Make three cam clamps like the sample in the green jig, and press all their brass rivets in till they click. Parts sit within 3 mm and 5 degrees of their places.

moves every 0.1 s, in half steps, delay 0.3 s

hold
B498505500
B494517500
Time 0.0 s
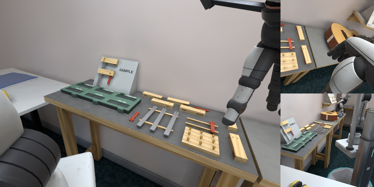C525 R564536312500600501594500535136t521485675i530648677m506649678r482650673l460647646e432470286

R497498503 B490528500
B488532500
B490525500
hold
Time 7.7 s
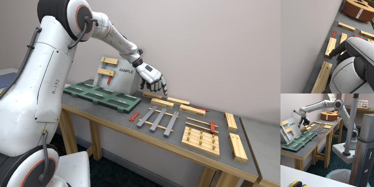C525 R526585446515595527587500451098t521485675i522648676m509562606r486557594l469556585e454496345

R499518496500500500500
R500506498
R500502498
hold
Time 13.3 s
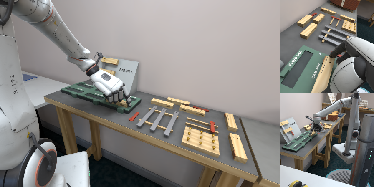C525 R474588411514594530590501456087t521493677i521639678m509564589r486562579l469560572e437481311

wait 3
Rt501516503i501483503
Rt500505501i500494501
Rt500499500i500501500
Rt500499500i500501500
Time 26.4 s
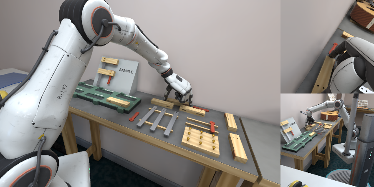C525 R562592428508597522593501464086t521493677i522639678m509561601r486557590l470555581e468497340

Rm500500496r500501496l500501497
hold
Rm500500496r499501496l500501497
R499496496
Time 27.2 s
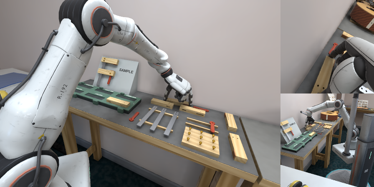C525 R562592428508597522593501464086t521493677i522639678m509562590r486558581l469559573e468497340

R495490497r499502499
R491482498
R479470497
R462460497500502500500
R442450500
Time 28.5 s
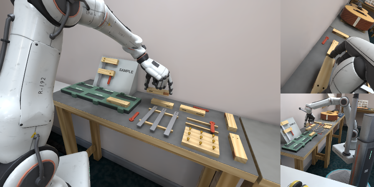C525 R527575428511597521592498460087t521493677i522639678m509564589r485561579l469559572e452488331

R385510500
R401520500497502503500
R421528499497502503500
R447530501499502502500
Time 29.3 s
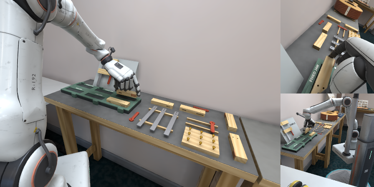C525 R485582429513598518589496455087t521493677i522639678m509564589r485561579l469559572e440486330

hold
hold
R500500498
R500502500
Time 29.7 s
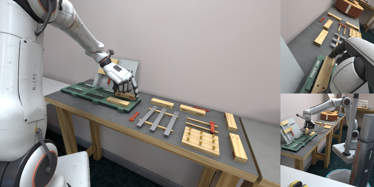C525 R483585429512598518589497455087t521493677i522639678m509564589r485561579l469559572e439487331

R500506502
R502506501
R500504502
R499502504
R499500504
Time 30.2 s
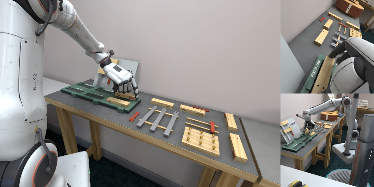C525 R483586429512598517590497456087t521493677i522639678m509564589r485561579l469559572e440487332

R499502502
R500504500
R501506498506500500500
R500508494509500502500
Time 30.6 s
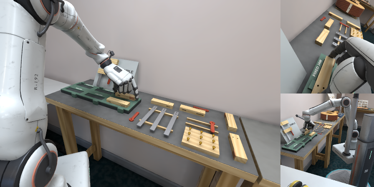C525 R483586430512598517590497456087t521493677i522639678m509564589r485561579l469559572e440488333

hold
R500502498502500500500
R500502498
hold
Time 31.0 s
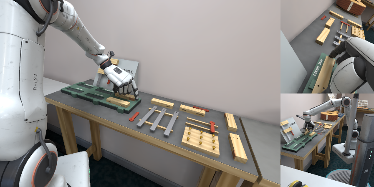C525 R483588430511597521590499456087t521493677i521639678m509564589r485561579l469559572e440487331

Rt501517502i500483502
Rt500506501i500494501
Rt500499500i500501500
Rt500499500i500501500
Rt500498500i500502500
Rt500498500
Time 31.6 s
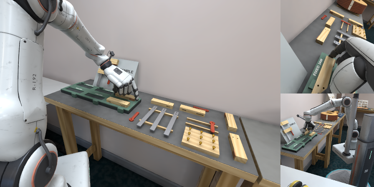C525 R483588430511597522590500456090t521491676i521641678m509564589r485561579l469559572e440487331

Rt500496500i500504500m500499502r500499502l500499502
Rt500496499m500499508
Rt500496499m500499508r500497509l501497507
Rm500500509r500498506l501498504
Rm500500508r501496507l501498508
Rm500500507r501498505
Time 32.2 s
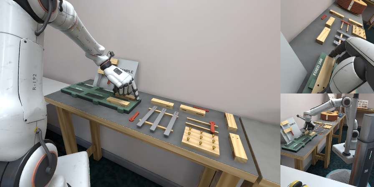C525 R483588430511597522590500456096t521486676i521645677m509562592r485560581l468559573e440487331

Rt500501500l501499506
Rm500500502r500500503
Rr499501502
Rt499501500r499501502
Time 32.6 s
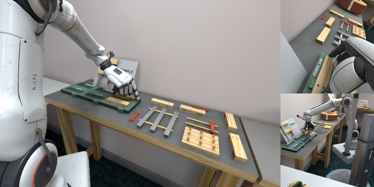C525 R483588430511597522590500456098t522485675i521645677m509562603r486556589l469556582e440487331

hold
Rt499501500r500501501
Rt500502500
hold
Rt500503500
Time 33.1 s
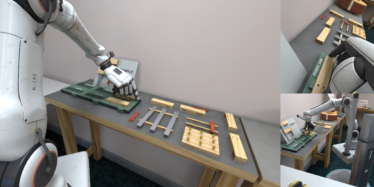C525 R483588430511597522590500456096t521486675i521645677m509562605r486557593l470555585e440487331

hold
Rt500504501
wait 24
Rt500502500
hold
hold
R501498498
R501486498t500502501
R500472498
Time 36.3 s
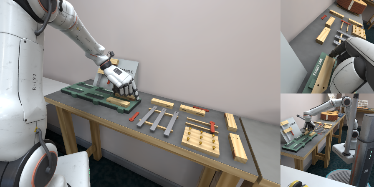C525 R483588430511597522590500456093t522490675i521645677m509562605r486557594l470555585e440487331

R500460500t500498501
R500458500t500496500
R500462498
R500470498
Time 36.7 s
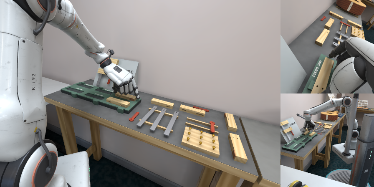C525 R483584430511597522590500456091t522491676i521645677m509562605r486557594l470555585e440486330

R500482500
hold
R501498498
hold
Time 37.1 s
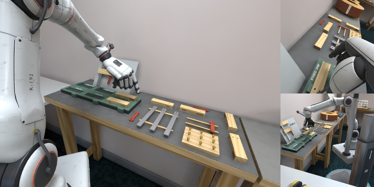C525 R483577430511597522590500456095t522487676i521645677m509562605r486557594l470555585e439486328

hold
R500500498
hold
R500502498
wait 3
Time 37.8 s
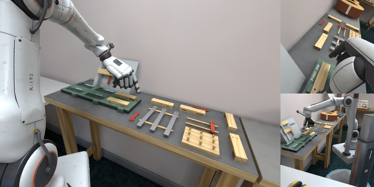C525 R483577430511597522590500456095t522487676i521645677m509562605r486557594l470555585e439485328

Rm500500501
Rt500499500i504501500m499501517
Rt500498499i508502500m498513545
Rt500498499i509503500m498553566
Rt500498500i508502500m501582554
Ri505501500m502562528
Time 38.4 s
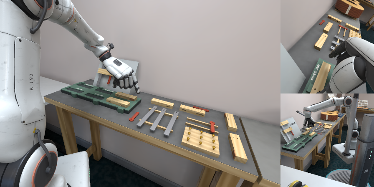C525 R483577430511597522590500456095t522487676i522646677m509562609r486557594l470555585e439486328

Rm502535503
Rm501515499
hold
Rm500506500
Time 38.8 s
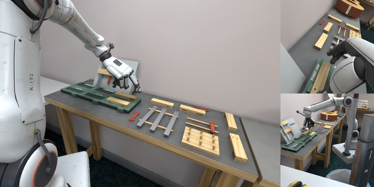C525 R483577430511597522590500456135t522485675i533649677m508635679r486557594l470555585e439486328

Rt500501501i500499501m500499500
R504500499500496500500t500501500i500499500m500499500
R506500499500490500500
R513500495498480500500i500501500m500501500
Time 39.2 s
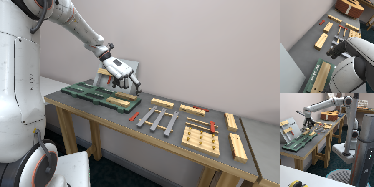C525 R483577430511597522590500456136t522484675i534648677m509649678r486557594l470555585e439486328

R521500495498468500500i500501500
R529502493498456500500
R535500493496446501500t500499500
R541500492496438501500
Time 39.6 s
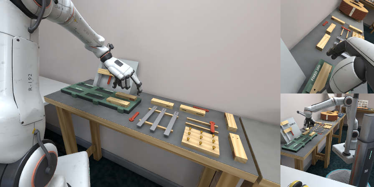C525 R485578430509597522593499463136t522485675i534648677m509648678r486557594l470555585e440485325

R543500491496436501500
R541498492498438499500
R540496494498442499500
R533498494498448499500
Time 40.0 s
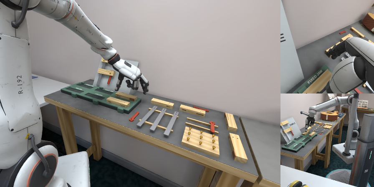C525 R492579430499598520600500502136t522485675i534648677m509649678r486557594l470555585e441482315

R530498495500456498500
R526496496501462498500
R526496496501464498500
R525498494500464498500
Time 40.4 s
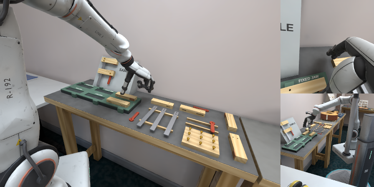C525 R500579428491599513587501550136t522484675i534648677m509649678r486557594l470555585e442481308

R523498494500466498500
R524498496500466498500
R524498496500464498500
R524500496500464498500
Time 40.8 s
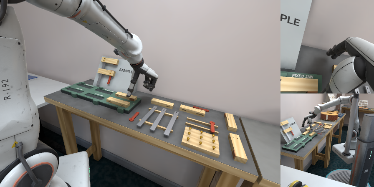C525 R505579428489599510572501570136t522484675i534648677m509649678r486557594l470555585e444481309

R524496496501462498500
R524498496500460500500
R526498496500456498500
R530498497501450498500
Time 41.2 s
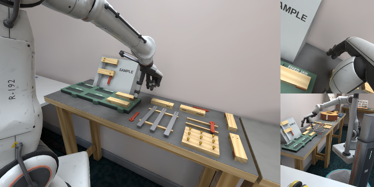C525 R511579427489599505546500589136t522484675i534648677m509649678r486557594l470555585e449483313

R533498494501448498500
R535500493500442498500
R537500493500436498500
R539502492501436498500
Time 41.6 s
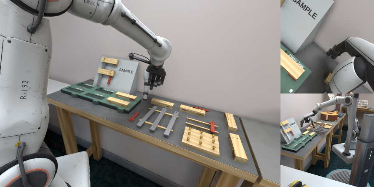C525 R516579427490600502517500599136t522484675i534648677m509649678r486557594l470555585e456485318

R539504492501436498500
R537506493501436498500
R537510493501436498500
R537514491500438498500
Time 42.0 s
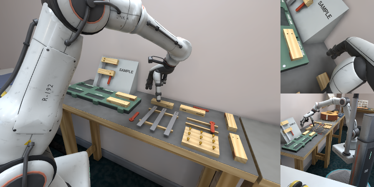C525 R524579426494600499470499595136t522484675i534648677m509649678r486557594l470555585e469492327

R533516492500444498500
R527514493500456498500
R519510493500466498500
R513508495498476500500
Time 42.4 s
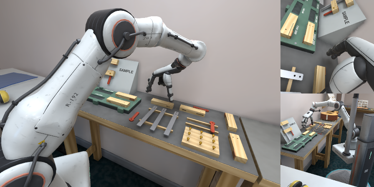C525 R534582425499600500424499565136t522484675i534648677m509649678r486557594l470555585e487508340

R505504497498488500500
R501502498
R499498496498500500500
hold
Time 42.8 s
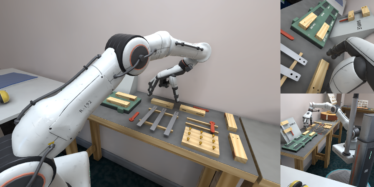C525 R538584424500600502411499546136t522484675i534648677m509649678r486557594l470555585e492516344

hold
hold
hold
R499496496
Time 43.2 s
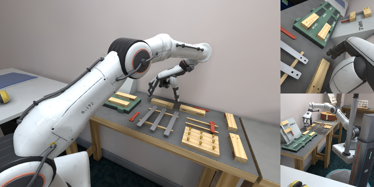C525 R538584424499600501411499545136t522484675i534648677m509649678r486557594l470555585e493518345

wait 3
R498504499
R496512499
R496524499
R495532497
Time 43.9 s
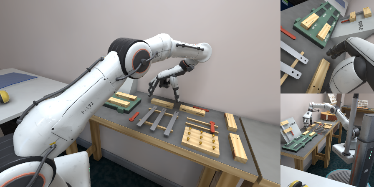C525 R538584424499600501411499545136t522484675i534648677m509649678r486557594l470555585e493517345

R497528497
R498516499
R498504499
hold
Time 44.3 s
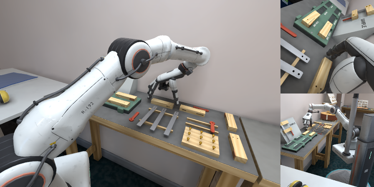C525 R537590424499600500411499545136t522484675i534648677m509649678r486557594l470555585e493518345

hold
Rt500503501i500497501m500498500
Rt500509502i500492501m500492500
Rt500512502i500488501m500489500
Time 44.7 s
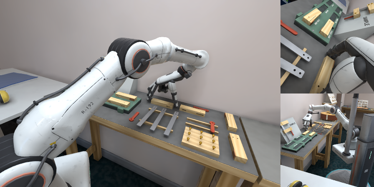C525 R537592424499600500411499545136t522484675i534648677m509649678r486557594l470555585e493517345

Rt500508501i500490500m500488500
Rt500502501i500501500m500501500
Rt500511503i500499502m500499501r500501497l501501497
Rt500520504i499495502m500496500r500500496l501501496
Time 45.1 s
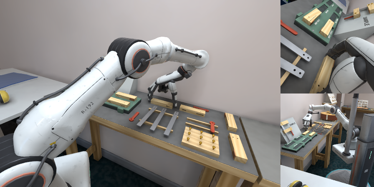C525 R537592424499600501411499545127t522491677i534640678m509641678r486557594l470555585e493517345

Rt500521503i499491502m500492500r500500496
Rt500518502i499489502m500491500r500500496l501501496
Rm500490500r500500496
Rr500501496l501501497
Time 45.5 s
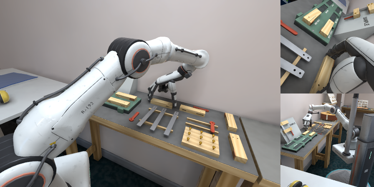C525 R537591424499600501411499545126t521494678i534642679m509642678r486557590l470556582e493517345

Rr500501496l500501497
hold
Rt501517503m500491501r499501496l500501497
R493488496500504500500
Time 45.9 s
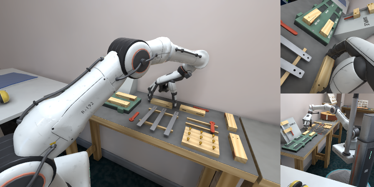C525 R537592424499600501411499545125t521494677i533641679m509641678r486558586l470557578e493517345

R484474494500512500500r499501497l500501497
R471452491500522500500
R458436488502530500500m500492500r500502498l500501498
R448430489502540500500
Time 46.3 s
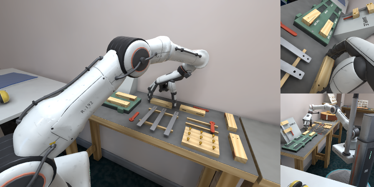C525 R536590424499600500412499547126t522494678i533641679m509641678r486558582l469559574e492517345

R440430490502548500500
R433438494502556500500
R428452502502560500500
R430472507502562500500
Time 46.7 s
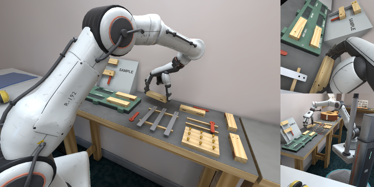C525 R525576422499600500431499573126t522494678i533641679m509641678r486560580l469560572e476497332

R431486511504564499500
R439494511503558497500
R443496512503554497500
R450498513501548498500
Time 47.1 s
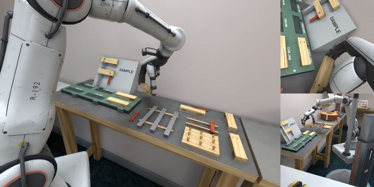C525 R512569423499600500467500594126t522494678i533641679m509641678r486560580l469560572e461487321

R455498509501540498500
R459496508501538498500
R461496508501536498500
R461498510501534498500
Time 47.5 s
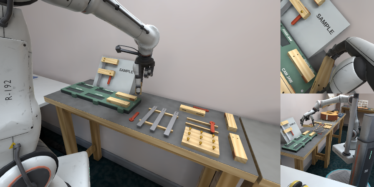C525 R500569426500600500507500600126t522494678i533641679m509641678r486560580l469560572e447482310

R463498509501534498500
R465498509500534498500
R463496509500534500500
R461498510500536500500
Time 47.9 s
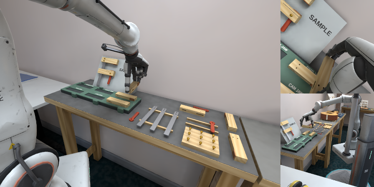C525 R492569428501600501535499594126t522494678i533641679m509641678r486560580l469560572e441481304

R459500510500540498500
R457500511500542498500
R450498513498548499500
R440498515498558499500
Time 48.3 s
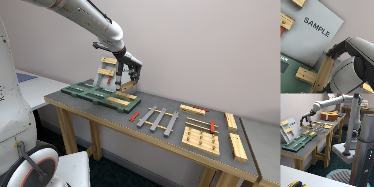C525 R483569430502600500562499578126t522494678i533641679m509641678r486560580l469560572e439481303

R433498519500566498500
R433500519498566499500
R433506521496568501500
R436516524496566501500
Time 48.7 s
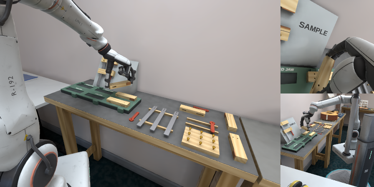C525 R472569433503600500586498551126t522494678i533641679m509641678r486560580l469560572e439481309

R441530529496564501500
R443542535494564501500
R451550535495556503500
R463552532497546503500
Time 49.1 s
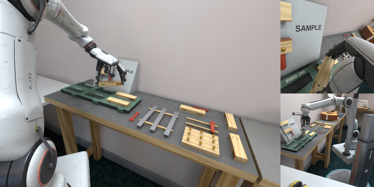C525 R458571438503600498600497501126t522494678i533641679m509641678r486560580l469560572e435486329

R475544525499534502500
R484532517499522502500
R492518508499512504500
hold
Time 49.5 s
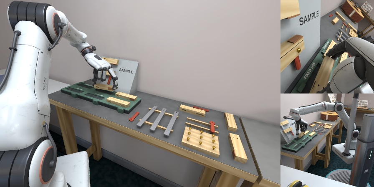C525 R448581446503600495592496462126t522494678i533641679m509641678r486560580l469560572e430500353

R501500498500500502500
hold
R500498498
hold
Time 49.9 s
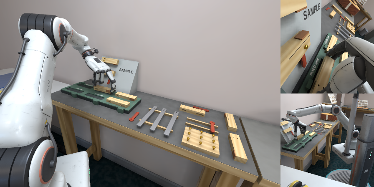C525 R446584448501600495589497455126t522494678i533641679m509641678r486560580l469560572e429506360

hold
R502498500
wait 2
Rt500517502r499501499
R502500500
